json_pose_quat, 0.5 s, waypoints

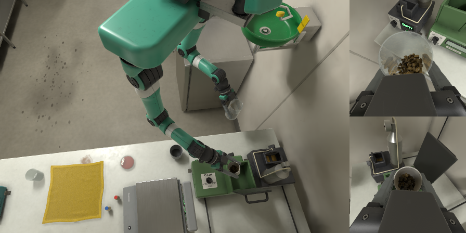R 461 -180 307, 82 25 -52, 29 -96 0, 54. L 313 132 235, 67 -14 -73, -21 -98 0, 71. Base. Camera 328 -498 1273, -25 36 -90, 83 56 0
{"right": {"position": [0.461, -0.180, 0.307], "rotation": [0.073, -0.862, -0.127, -0.485], "gripper": 0.054}, "left": {"position": [0.313, 0.132, 0.235], "rotation": [0.037, 0.925, -0.099, 0.366], "gripper": 0.071}, "base": [0.000, 0.000, 0.000]}

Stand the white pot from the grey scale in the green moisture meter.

{"right": {"position": [0.473, -0.166, 0.313], "rotation": [0.088, -0.858, -0.154, -0.483], "gripper": 0.052}, "left": {"rotation": [0.038, 0.925, -0.099, 0.366], "gripper": 0.066}}
